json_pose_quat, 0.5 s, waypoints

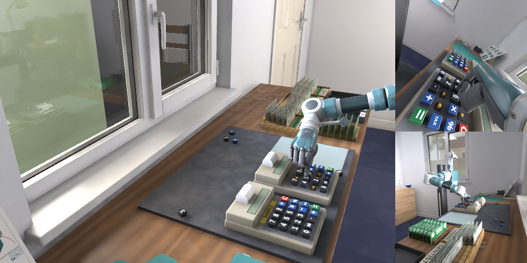R 385 -324 823, -8 34 -94, 3 94 33, 0, tips 21 44 80, 17 48 125, 6 44 74, -10 40 66, -22 38 60. Base. Camera 224 684 1413, 43 -80 -42, -88 -47 -1
{"arm": {"position": [0.385, -0.324, 0.823], "rotation": [0.043, -0.010, -0.984, -0.170], "gripper": 0.000, "thumb": [0.021, 0.044, 0.080], "index": [0.017, 0.048, 0.125], "middle": [0.006, 0.044, 0.074], "ring": [-0.010, 0.040, 0.066], "little": [-0.022, 0.038, 0.060]}, "base": [0.000, 0.000, 0.000]}

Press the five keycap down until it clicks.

{"arm": {"position": [0.387, -0.327, 0.827], "rotation": [0.043, -0.010, -0.985, -0.168], "thumb": [0.022, 0.045, 0.081], "middle": [0.006, 0.043, 0.074]}}
